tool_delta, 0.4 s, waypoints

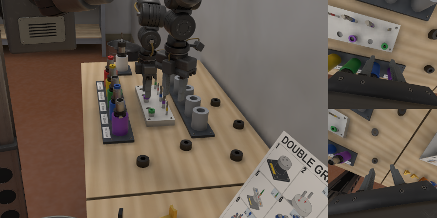R 55 477 985, 0 100 0, 80 0 -61, 43. L -31 607 1264, -1 100 1, 21 1 -98, 42. Base. Camera 738, 3 47 88, 100 -6 0

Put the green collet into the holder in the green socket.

R501498500500500500500 L522502545499501501503 B500500500
